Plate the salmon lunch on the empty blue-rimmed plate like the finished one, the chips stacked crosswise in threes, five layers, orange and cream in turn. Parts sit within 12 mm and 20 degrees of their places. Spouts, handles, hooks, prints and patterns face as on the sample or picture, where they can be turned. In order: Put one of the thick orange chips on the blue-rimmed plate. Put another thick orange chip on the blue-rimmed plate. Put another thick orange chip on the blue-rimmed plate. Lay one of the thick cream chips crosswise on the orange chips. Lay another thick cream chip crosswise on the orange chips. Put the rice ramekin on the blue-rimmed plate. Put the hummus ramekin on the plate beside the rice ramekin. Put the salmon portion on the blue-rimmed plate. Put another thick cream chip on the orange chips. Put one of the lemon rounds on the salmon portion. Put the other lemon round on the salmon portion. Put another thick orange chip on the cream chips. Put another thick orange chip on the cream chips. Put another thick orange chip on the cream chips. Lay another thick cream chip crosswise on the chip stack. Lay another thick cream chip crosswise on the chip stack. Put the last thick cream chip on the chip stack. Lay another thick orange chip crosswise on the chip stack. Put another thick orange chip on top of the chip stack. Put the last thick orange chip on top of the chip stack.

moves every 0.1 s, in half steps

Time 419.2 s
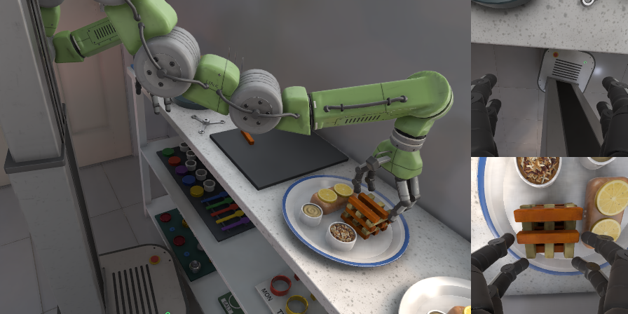C535 R593623389501600500451500587086t519447646i518549647m482541646r482461646e516570393 L446625496500600500556500417126t518574647i518426647m482426647r482574647e375584476

R496484501t500499500
R491468509t500503500m500504500
R474462531500502500500m500502500
R452468556
R435480576500504502500
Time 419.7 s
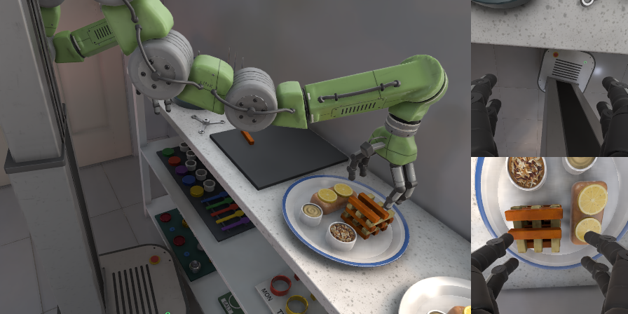C535 R588617395501600500452501588087t519448646i518551647m482551647r482449647e512571396 L446625496500600500556500417126t518574647i518426647m482426647r482574647e375584476

R430490588500506502500
R427502591500506502500
R428508589500506502500
R426510589
R426512589502504500500
